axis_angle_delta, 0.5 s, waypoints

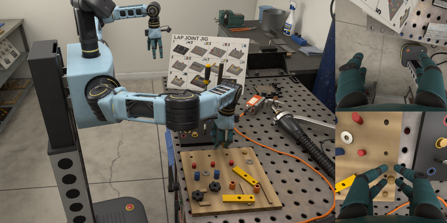R 480 -244 69, -8 1 -100, 12 99 0, 11, tips 19 -14 131, 19 13 131, -19 17 132, -19 -17 132. L 387 417 207, 0 0 -100, 0 -100 0, 112, tips 19 66 131, 19 -66 131, -19 -66 131, -19 66 131. Base. Camera 47 -1071 777, 22 82 -53, 96 -27 -1

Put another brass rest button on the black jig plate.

right position: -4.1 11.0 3.0; rotation: -0.01 0.02 1.00 20.9; gripper: 1.2; thumb: 0.0 0.0 0.0; index: 0.0 0.1 0.0; middle: 0.0 -0.5 -0.2; ring: 0.0 0.5 -0.2
left position: 0.0 0.1 0.0; rotation: -0.10 -0.99 0.13 0.1
base: 0.0 0.0 0.0
